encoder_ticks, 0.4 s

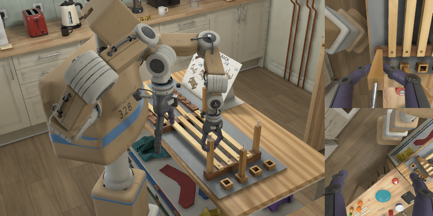R joints 145 28 -100 117 -83 50 88, 284 -201 526, 0 0 -100, 0 100 0, 126, tips 0 -74 146, 0 74 147. L joints 90 25 -115 101 -64 -3 30, 353 200 179, -4 -3 -100, 70 71 -5, 15, tips 0 14 145, 0 -18 146. Torso joints 750. Base. Camera 555 -1031 1161, -27 81 -53, 96 29 -5
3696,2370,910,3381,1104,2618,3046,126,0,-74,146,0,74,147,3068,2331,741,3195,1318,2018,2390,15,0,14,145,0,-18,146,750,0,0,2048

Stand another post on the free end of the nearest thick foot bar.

3696,2370,910,3381,1104,2618,3046,126,0,-74,146,0,74,147,3055,2327,736,3184,1327,2009,2382,1,0,-15,128,0,28,115,750,0,0,2048
